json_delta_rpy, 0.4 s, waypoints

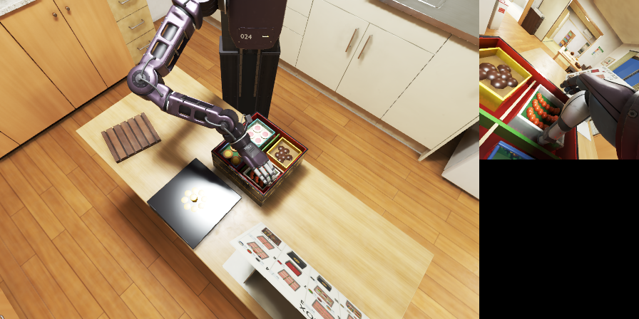R 498 17 125, 19 20 -96, 67 69 28, 81, tips 13 -13 102, 18 92 103, 3 93 104, -11 93 101, -24 91 84. Base. Camera 851 -73 879, -46 2 -89, 2 100 2

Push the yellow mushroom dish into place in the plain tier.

{"arm": {"position": {"x": -1.6, "y": -2.8, "z": 41.2}, "thumb": {"thumb_x": -0.1, "thumb_y": 0.0, "thumb_z": -0.1}, "index": {"index_x": 0.0, "index_y": 0.5, "index_z": -0.5}, "middle": {"middle_x": 0.0, "middle_y": 0.1, "middle_z": -0.1}, "ring": {"ring_x": 0.1, "ring_y": -0.2, "ring_z": -0.1}, "little": {"little_x": -0.1, "little_y": 0.2, "little_z": -0.1}}, "base": {"forward": 0.2, "left": 0.0, "turn_left": 0.0}}
